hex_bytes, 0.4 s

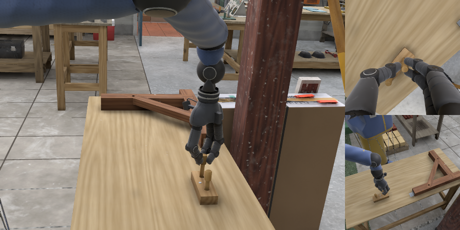R 120 548 1055, 0 100 0, 71 0 70, 5, tips 0 -13 176, 15 13 177, -15 15 178. Base. Camera 644, 2 37 93, 100 -6 0

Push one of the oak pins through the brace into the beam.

7FD7FB60F800800800FFF8007F280980080E80980080E800800800800
